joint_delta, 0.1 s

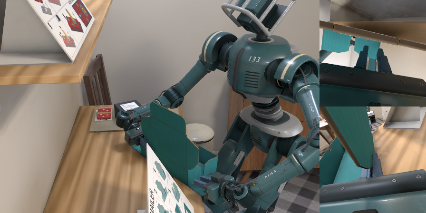R joints 33 23 -25 67 -74 85 -86, 501 -90 849, -10 96 -27, 100 10 -1, 3. L joints 65 55 -105 81 0 51 -127, 454 161 821, 10 -96 -25, 100 10 1, 23. Torso joints 369. Base. Camera 1213 1082 1670, -49 -76 -42, -84 55 -2

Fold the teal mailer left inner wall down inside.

R498496508485513507482497 L565572441552431490530488
